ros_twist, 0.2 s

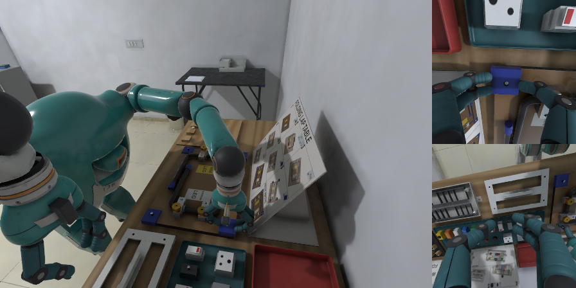R 409 -346 238, 1 0 -100, 1 100 0, 28, tips 0 -23 146, 12 22 146, -12 22 147. L 588 -88 30, -1 0 -100, -100 -9 1, 40, tips 0 31 130, 12 -26 131, -12 -26 131. Base. Camera 682 -458 563, -26 79 -55, 96 29 -4

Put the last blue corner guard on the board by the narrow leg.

right_twist: {linear: {x: 0.000, y: 0.000, z: 0.000}, angular: {x: 0.00, y: 0.00, z: 0.00}}
right_gripper: {position: 0.028}
right_thumb: {thumb_x: 0.000, thumb_y: 0.000, thumb_z: 0.000}
right_index: {index_x: 0.000, index_y: 0.000, index_z: 0.000}
right_middle: {middle_x: 0.000, middle_y: 0.000, middle_z: 0.000}
left_twist: {linear: {x: 0.005, y: -0.010, z: -0.001}, angular: {x: 0.00, y: 0.00, z: 0.00}}
left_gripper: {position: 0.025}
left_thumb: {thumb_x: 0.000, thumb_y: 0.000, thumb_z: 0.000}
left_index: {index_x: 0.000, index_y: 0.000, index_z: 0.000}
left_middle: {middle_x: 0.000, middle_y: 0.000, middle_z: 0.000}
cmd_vel: {linear: {x: 0.000, y: 0.000}, angular: {z: 0.00}}
